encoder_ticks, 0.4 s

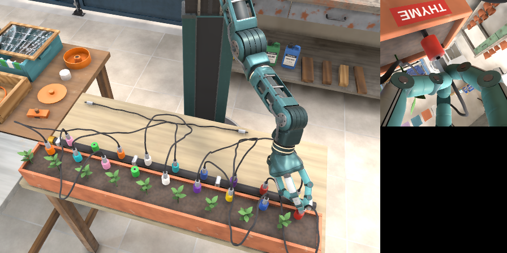R joints -21 44 42 -16 -67 -16, 715 224 159, 77 34 -54, 28 59 76, 0, tips 0 3 144, 10 6 152, -10 6 152. Torso joints 776. Base. Camera 1105 -78 982, -63 0 -78, 0 100 0
1807,2547,2527,1864,1290,1865,0,0,3,144,10,6,152,-10,6,152,776,0,0,2048

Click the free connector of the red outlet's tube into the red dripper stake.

1807,2552,2495,1860,1292,1866,54,0,25,123,-34,-20,99,34,-20,99,774,0,0,2048
